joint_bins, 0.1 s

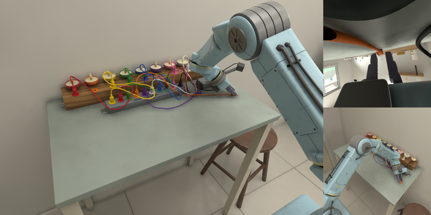R joints -9 49 -21 87 -56 82 -76, 576 -169 811, -35 -68 -64, 89 -45 0, 18. Torso joints 374. Base. Camera 91 419 1244, 71 -38 -60, -45 -89 2

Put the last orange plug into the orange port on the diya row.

128 128 128 128 128 128 128 63 128 128 128 128
